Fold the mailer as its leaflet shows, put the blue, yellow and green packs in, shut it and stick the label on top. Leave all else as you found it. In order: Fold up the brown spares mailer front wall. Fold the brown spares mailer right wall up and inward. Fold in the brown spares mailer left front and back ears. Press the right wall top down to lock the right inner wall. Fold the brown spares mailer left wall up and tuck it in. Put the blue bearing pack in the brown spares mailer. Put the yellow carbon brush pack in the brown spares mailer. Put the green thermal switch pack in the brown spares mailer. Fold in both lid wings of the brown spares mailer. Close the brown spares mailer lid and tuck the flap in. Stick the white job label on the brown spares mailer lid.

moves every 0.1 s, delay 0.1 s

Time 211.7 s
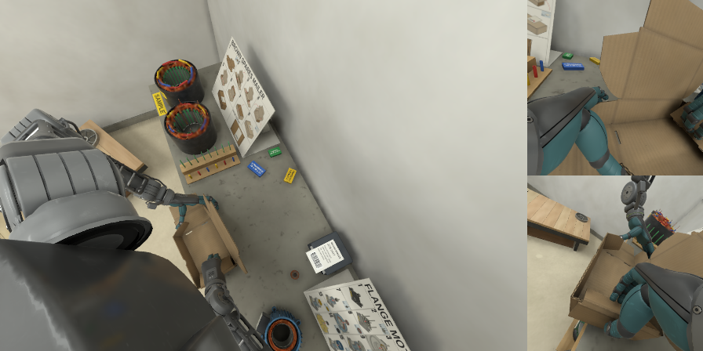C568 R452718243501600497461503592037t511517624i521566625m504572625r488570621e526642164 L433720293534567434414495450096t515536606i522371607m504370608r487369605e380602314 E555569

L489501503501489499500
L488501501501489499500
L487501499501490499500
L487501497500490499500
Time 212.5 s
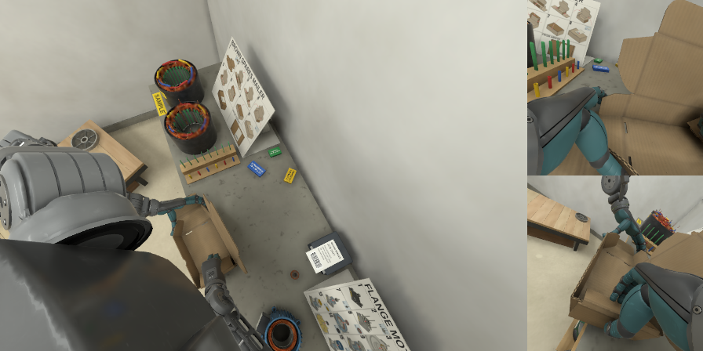C568 R452718243501600497462503592037t511517624i521566625m504572625r488570621e525642164 L425721291554567449432498426096t515536606i522370607m504370608r487369605e373603302 E555569

L502501493500492500500
L501500495500495500500
hold
hold
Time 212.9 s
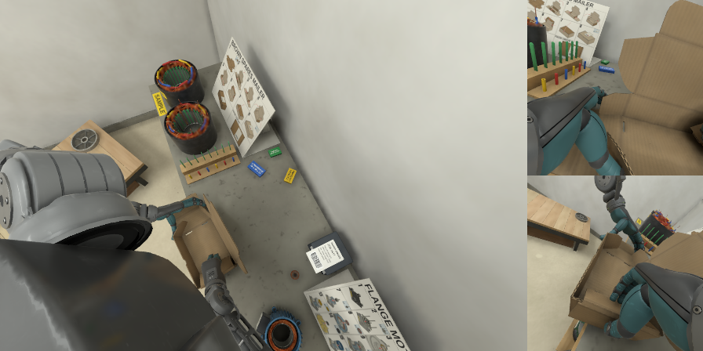C568 R452718243501600497462503592037t511517624i521566624m504572625r488570621e526642164 L425721289558567454439498421096t513536606i522369606m504370608r487369605e371603297 E555569

L503501497499502500500t503500500
L504501496499505499500i498502501
L505501496499507499500t504500500
L505500496499507499500t504500501
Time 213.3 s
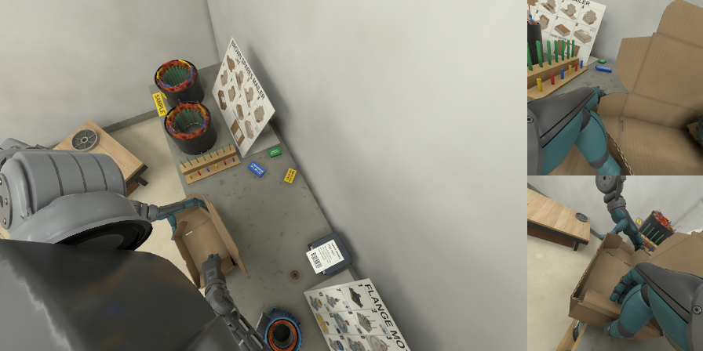C568 R452718243502600497462503592037t511517624i521566624m504572624r488570621e526642164 L426721289556566451435498424096t513537606i520370606m504370608r487369605e371604298 E555569

L505500496499507500500t504500501i500502501
L505500495500507500500t504499501i501502501
L505500495500507500500t505500500
L505500495500507500500i502501501
